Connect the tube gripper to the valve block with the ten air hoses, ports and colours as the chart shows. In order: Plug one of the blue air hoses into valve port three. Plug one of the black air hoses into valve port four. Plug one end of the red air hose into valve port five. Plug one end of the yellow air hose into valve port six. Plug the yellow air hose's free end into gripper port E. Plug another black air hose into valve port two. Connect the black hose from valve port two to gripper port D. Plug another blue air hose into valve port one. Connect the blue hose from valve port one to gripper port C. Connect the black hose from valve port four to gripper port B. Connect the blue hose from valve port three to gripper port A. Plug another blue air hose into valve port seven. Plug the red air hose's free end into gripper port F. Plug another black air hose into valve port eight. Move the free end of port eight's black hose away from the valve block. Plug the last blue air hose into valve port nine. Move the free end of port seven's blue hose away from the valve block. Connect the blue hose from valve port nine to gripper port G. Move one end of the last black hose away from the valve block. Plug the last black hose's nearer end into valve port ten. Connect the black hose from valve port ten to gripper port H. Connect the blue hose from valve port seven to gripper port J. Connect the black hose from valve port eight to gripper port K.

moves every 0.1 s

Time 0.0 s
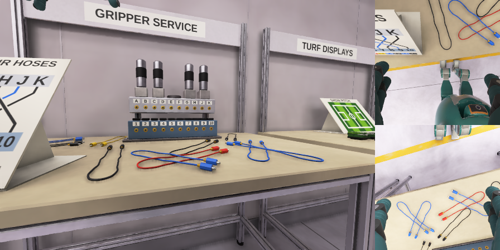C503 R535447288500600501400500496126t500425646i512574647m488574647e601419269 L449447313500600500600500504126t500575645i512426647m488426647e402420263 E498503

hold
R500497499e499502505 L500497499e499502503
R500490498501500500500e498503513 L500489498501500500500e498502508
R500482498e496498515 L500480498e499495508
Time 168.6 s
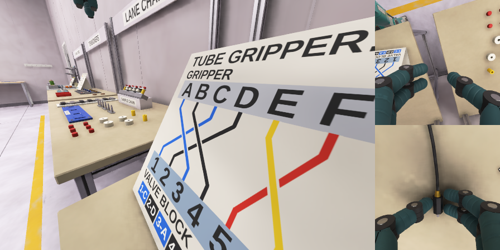C520 R595554253500600503400500506015t500485644i512517646m488516645e610468183 L452468331500600500454500589026t500522646i512479647m488479647e392444302 E546520

R500480504498500500500i500502500m500502500
R501479505498500500500t500495501i500503500m500504501
R500485503498500501500t500495502m500504501
R500491502t500496501i500502501
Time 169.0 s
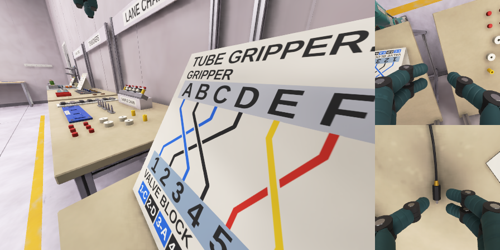C520 R595546254500600500400500506023t500479645i512520646m488520646e609464184 L452468331500600500454500589026t500522646i512479647m488479647e392444302 E546520

Ri500502501
R500500500m500502500
Rt500499500
Rm500501500
R500504498
R500509497501501499500t500501500i500498500m500499500
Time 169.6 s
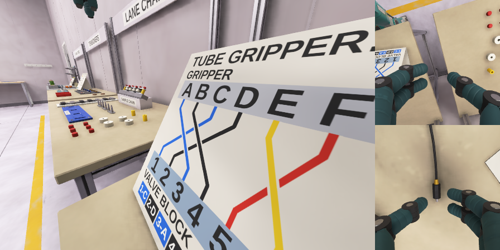C520 R595546254500600500400500506027t500478645i512521647m488521646e609464184 L452468331500600500454500589026t500522646i512479647m488479647e392444302 E546520

R501515496502502499500t500502499i500497499m500498499
R501520496502502499500t500500501i500499500m500499500
R500519497502501500500t500501500i500499500m500499500
R499515499501500500500t500507498i500494499m500495499
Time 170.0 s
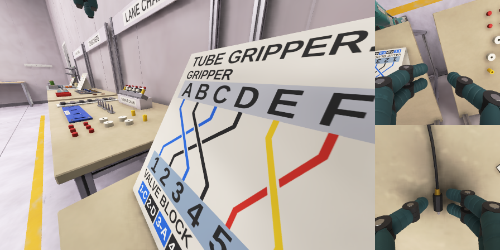C520 R596554252501600503400500508025t500478645i512520646m488520646e610468182 L452468331500600500454500589026t500522646i512479647m488479647e391444302 E546520

R500508499t500502500i500498500m500498500e500501502
R501506499t500506498i500496499m500496499
Rt500511496i500491498m500492498
Rt500516493i500487496m500488496
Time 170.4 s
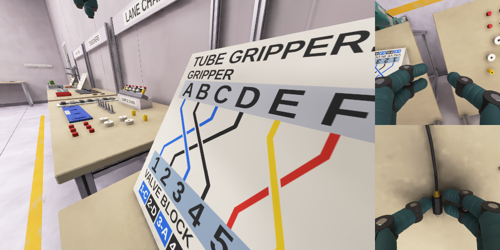C520 R595555253501600503400500508012t500486643i512515644m488515645e610468183 L452468331500600500454500589026t500522646i512479647m488479647e392444302 E546520

hold
Rt500512495i500489497m500490497
hold
hold
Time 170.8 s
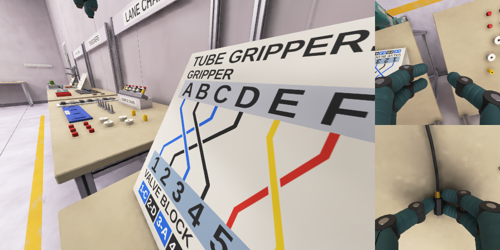C520 R595555253500600503400500508008t500488642i512513644m488514645e610468183 L452468331500600500454500589026t500522646i512479647m488479647e392444302 E546520

hold
Rt500512495i500489497m500490497
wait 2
R502496499
R502487498
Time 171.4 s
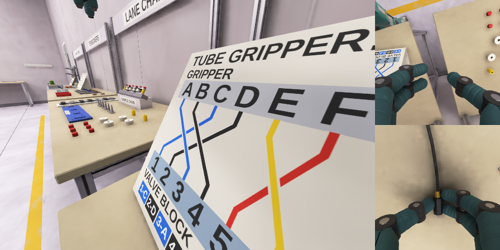C520 R596553252500600503400500508008t500488643i512513645m488513645e610468182 L452468331500600500454500589026t500522646i512479647m488479647e392444302 E546520

R500471496500501499500t500511496i500490497m500491497
R499460491500503499500t500508498i500492498m500493498
R498455480499506498500t500508497
R498453471499508497500i500492497e496469471
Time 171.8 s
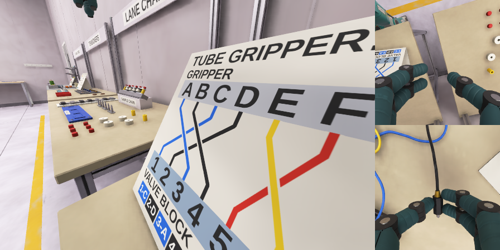C520 R595536246504600503401503515009t500487644i512513646m488513646e610459176 L452468331500600500454500589026t500522646i512479647m488479647e392444302 E546520

R498452467499509496500t500511495i500490496m500491497
R498452466498509496500t500513494i500488495m500490496
R500452466497510496500t500515494i500487495m500489496
R503453469497511496500t500515493m500488496
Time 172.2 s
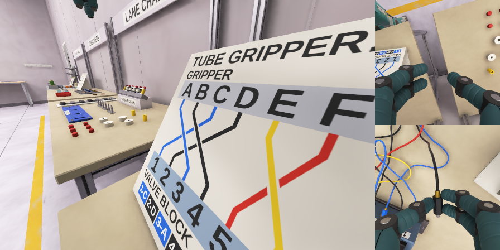C520 R595514231511599500405510529008t500488644i512513646m488513646e607447160 L452468331500600500454500589026t500522646i512479647m488479647e392444302 E546520

R510458476497512496500t500515493i500486495
R519466485497513496500i500486494m500488495
R528480500496513496500e498492506
R536493513496512495500t500513494i500488495m500490496e502497521
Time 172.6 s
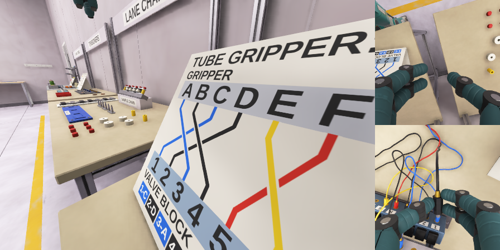C520 R605502227516598493413517546008t500488644i512513646m488513646e604442155 L452468331500600500454500589026t500522646i512479647m488479647e392444302 E546520

R542505525496511495500t500511495i500489496m500491497e505502533
R545513532497510496500i500490496m500492497e505506541
R544516534498509496500t500513494i500488495m500490496
R542517533498507496500t500515493i500487494m500488495
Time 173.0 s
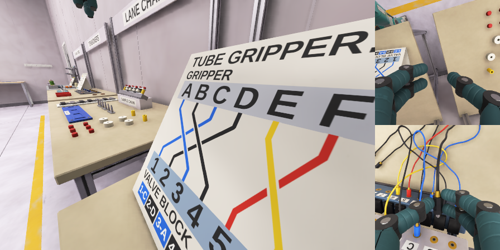C520 R624507240520597486422524557008t500488644i512513646m488513646e606445171 L452468331500600500454500589026t500522646i512479647m488479647e391444302 E546520

R536521530498505497500i500486494
R530520527499503498500
R522516520
R514511513
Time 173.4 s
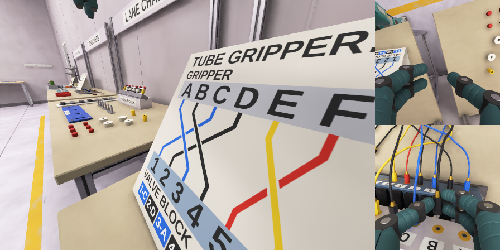C520 R636515250521596483425527560008t500488644i512513646m488513646e606452187 L452468331500600500454500589026t500522646i512479647m488479647e391444302 E546520

R507506506t500513494i500488495m500490496
Rt500510496i500490496m500492497
R500500501
hold
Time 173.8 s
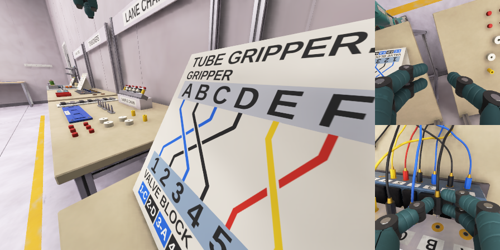C520 R637516252521596484424527560008t500487644i512513646m488513646e606453189 L452468331500600500454500589026t500522646i512479647m488479647e391444302 E546520

hold
hold
R502500503500502500500
R504499506500504500500
R504499507500505501500
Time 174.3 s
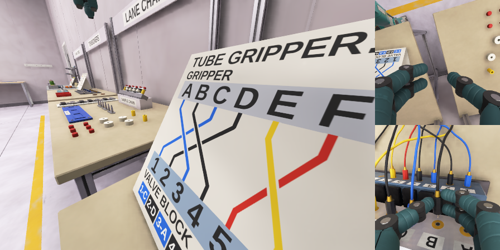C520 R637516253521596483426527562008t500487644i512513646m488513646e605453191 L452468331500600500454500589026t500522646i512479647m488479647e391444302 E546520

R504499507500505501500
R505500506500503500500
R505500504
R504500503
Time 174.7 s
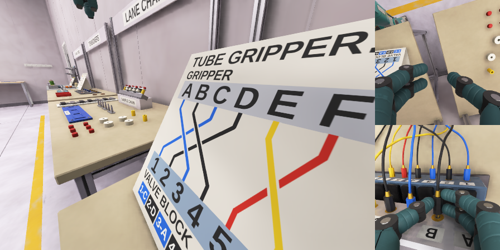C520 R639515255519597482429526566008t500487644i512513646m488513646e604454195 L452468331500600500454500589026t500522646i512479647m488479647e392444302 E546520

R505500504t500512494i500489495
R505500504t500514494i500487495m500490496
R505500504t500516492i500486494m500488495
R505500504
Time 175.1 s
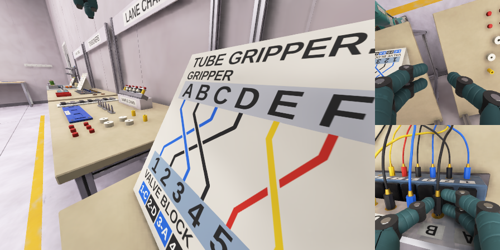C520 R640515256519597482429526565008t500488644i512513646m488513646e604455197 L452468331500600500454500589026t500522646i512479647m488479647e392444302 E546520

hold
Rt500515493i500485494
hold
R504500503
R503500502e499496500
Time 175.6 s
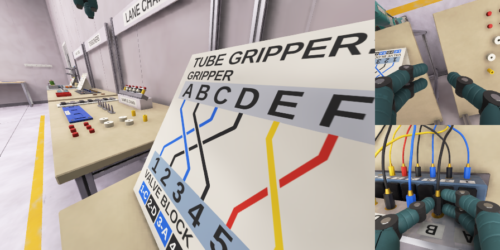C520 R640515256518597482429526565008t500488644i512513646m488513646e604455197 L452468331500600500454500589026t500522646i512479647m488479647e392444302 E546520

R502500501
R500500500
R499500500500500500500t500511495i500489496m500491497
Rt500504499i500496499m500497499
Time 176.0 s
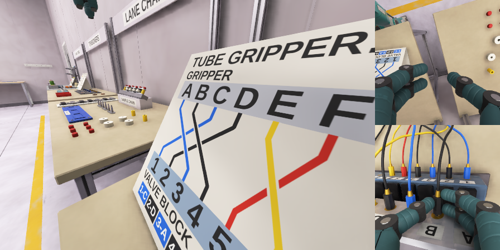C520 R640515256519597482429526565008t500488644i512513646m488513646e604454196 L452468331500600500454500589026t500522646i512479647m488479647e391444302 E546520

R500499500t500499500i500501500m500501500
Rt500498500i500502500m500502500
Rt500498500i500503500m500503500
hold
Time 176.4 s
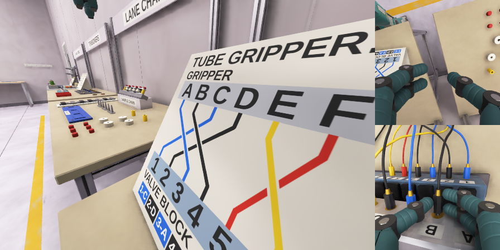C520 R640515256519597482429526565013t500485645i512515646m488515646e604454196 L452468331500600500454500589026t500522646i512479647m488479647e391444302 E546520

Rt500498500
Rt500497500i500502500m500502500
hold
Rt500498501
Rt500498501
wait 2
R499503499504500497500
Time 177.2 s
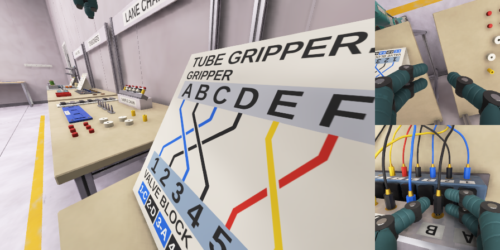C520 R640515256519597482429526565019t500481645i512518646m488518646e604454196 L452468331500600500454500589026t500522646i512479647m488479647e391444302 E546520

R498504498507499494500t500504500i500496500m500497500
R498503497t500505500i500495500m500496500
Rt500505500m500496500
R500500501500500500500t500505500i500495500m500496500
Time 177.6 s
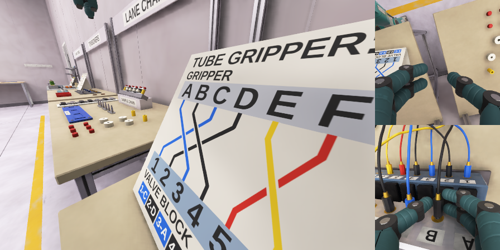C520 R639516255524596488430526566012t500485646i512514646m488515646e605453190 L452468331500600500454500589026t500522646i512479647m488479647e391444302 E546520

R500500501t500503500i500495500m500496500
Rt500500499i500495500m500501500
Rt500506498i500497499m500497499
Rt500513494i500493496m500492496
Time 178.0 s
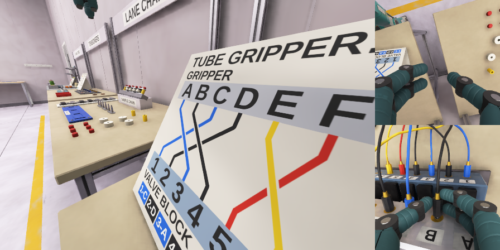C520 R639516255524596488430526566010t500486646i512511647m488514647e605453190 L452468331500600500454500589026t500522646i512479647m488479647e391444302 E546520

Rt500520491i500488494m500487495
Rt500520490i500486493m500485494
hold
hold
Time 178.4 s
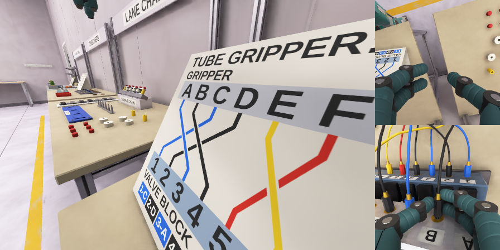C520 R639516255524596488430526566007t500488645i512511646m488513646e605453190 L452468331500600500454500589026t500522646i512479647m488479647e391444302 E546520

hold
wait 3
R501499501499499501500
R502499502497498503500
R503498503496497503500
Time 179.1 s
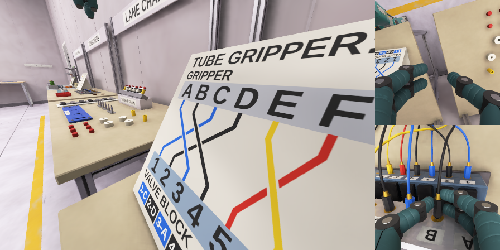C520 R639516255522597486428526565007t500488645i512511646m488513646e605453192 L452468331500600500454500589026t500522646i512479647m488479647e392444302 E546520

R504498503497497503500
R505499504
R507499506
R508499507
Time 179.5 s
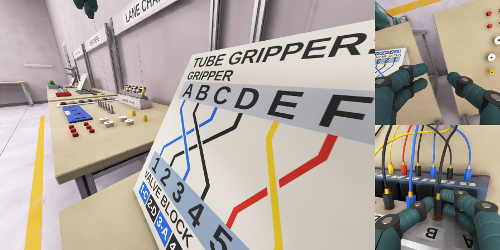C520 R640516256519597483426525562007t500488645i512511646m488513646e605454195 L452468331500600500454500589026t500522646i512479647m488479647e392444302 E546520

R509499508
R510499509
R509498508
R509497508
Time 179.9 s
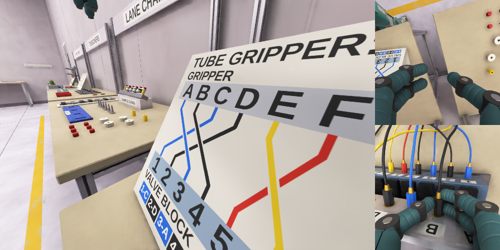C520 R641516257519597483426525562007t500489645i512512646m488513646e604455198 L452468331500600500454500589026t500522646i512479647m488479647e392444302 E546520

R509497509
R509497509
hold
hold
E494500
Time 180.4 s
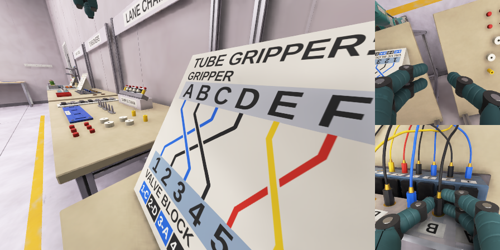C520 R641516257519597482425526561007t500489645i512512646m488513647e604456198 L451468331500600500454500589026t500522646i512479647m488479647e392444302 E546520

E477502
E450506
R509497509 E419510
E390514
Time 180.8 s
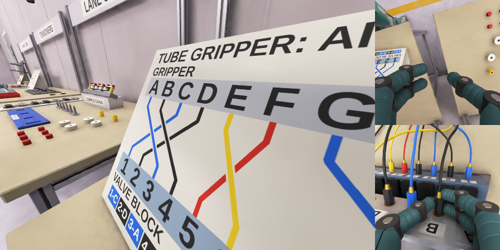C521 R630515289522597487413526542007t500489645i512512646m488513647e607455223 L427467316500600500434500575026t500522646i512479647m488479647e376443274 E532522

E367517
E350519
E341520
E341520
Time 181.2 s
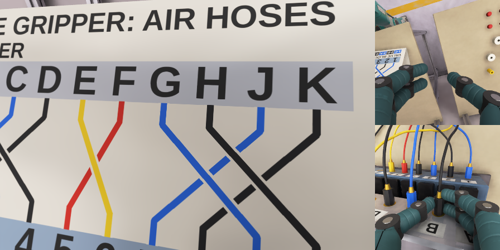C526 R564513352525597503405526481007t500489645i512512646m488513647e585453286 L386465252500600500402500520026t500522646i512479647m488479647e371441187 E495527

E349518
E365516
E387514
E416511
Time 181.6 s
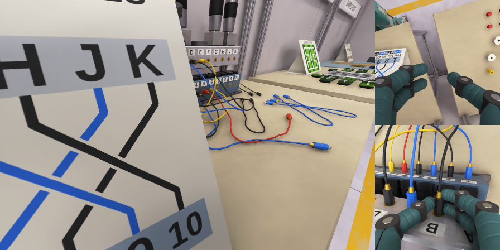C530 R483511365519597517431526432007t500489645i512512646m488513647e537451321 L389463183500600500407500463026t500522646i512479647m488479647e412439121 E462531

E448507
hold
hold
hold
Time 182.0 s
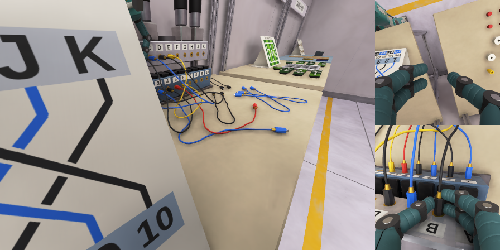C531 R465510361517597519441526424007t500489645i512512646m488513647e524450325 L396463169500600500413500451026t500522646i512479647m488479647e426439110 E454532

hold
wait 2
R494498505
R497499502
R500500499
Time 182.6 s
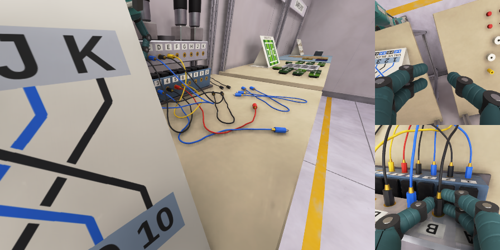C531 R465510361516597520440526424007t500489645i512512646m488513647e526450325 L396463169500600500413500451026t500522646i512479647m488479647e426439110 E454532

R501500497t500517491i500485494m500485494
R501500497500500500500t500512494i500490496m500490496
R501500497t500500499i500500499m500499499
Rt500493500i500506500m500505500
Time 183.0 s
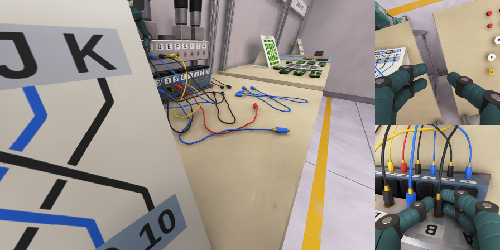C531 R466510360515597521440526424008t500487645i512512646m488513646e528449326 L395463169500600500413500451026t500522646i512479647m488479647e427439110 E454532

Rt500492500i500507500m500506500
Rt500493501i500507501
Rt500497501i500503501
hold
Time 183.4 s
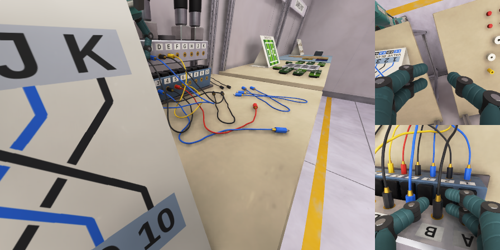C531 R466510359516597520440526424022t500480646i512519647m488519646e528449326 L395463169500600500413500451026t500522646i512479647m488479647e426439110 E454532

Rt500501500
hold
R501498500
R504493496
R510488491500501500500e513487501
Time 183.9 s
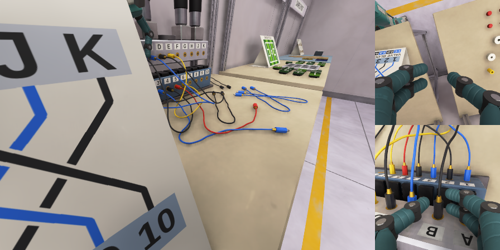C531 R467508358516597520440526424021t500480646i512519647m488519646e529448326 L395463169500600500413500451026t500522646i512479647m488479647e427439110 E454532

R521481484500504500500
R531479479499510501500
R541485478498521502500
R549494480497531502500t500499500i500501500
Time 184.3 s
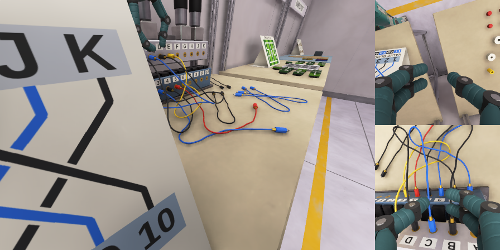C531 R482501349518597515424523440021t500480646i512519647m488519646e543441328 L395463169500600500413500451026t500522646i512479647m488479647e427439110 E454532

R553499481497537503500e550493502
R555501482498539503500
R555501482498540503500
R555503482498539504500m500501500
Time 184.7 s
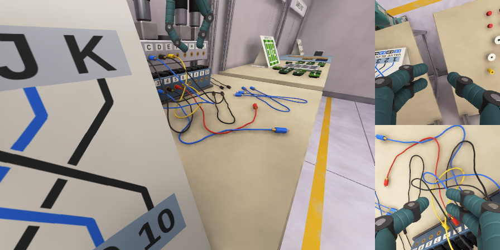C531 R506502341517599502402517491023t500479646i512520647m488519646e567440328 L395463169500600500413500451026t500522646i512479647m488479647e426439110 E454532

R554504482499539504500
R553505482500539503500t500499500i500501500
R552507482500539503500
R550509482501539503500m500501500
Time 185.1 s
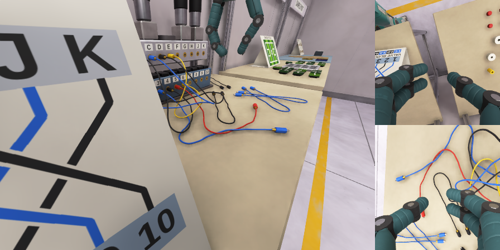C531 R529505334510599495413511548024t500479646i512520647m488520647e593442320 L395463169500600500413500451026t500522646i512479647m488479647e427439110 E454532

R549513483502540503500
R547517484502539503500t500499500
R544522485502539502500e543513462
R541527485503539501500i500501500m500501500
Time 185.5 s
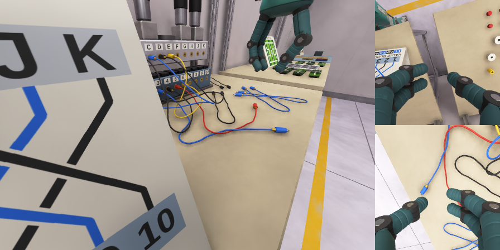C531 R550513327502600495456505589026t500478646i512520647m488521647e616446304 L395463169500600500413500451026t500522646i512479647m488479647e426439110 E454532

R537533486503538501500
R535538487503537501500
R526540491503528500500e514502478
R517540494502519500500e505501492
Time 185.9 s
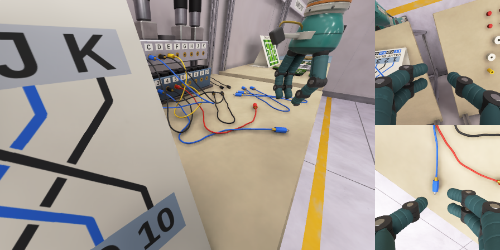C531 R563530322499600499502501600027t500478646i512521647m488521647e626448290 L396463169500600500413500451026t500522646i512479647m488479647e426439110 E454532

R508533497501510500500e499499502
R503523499
R501512500
hold
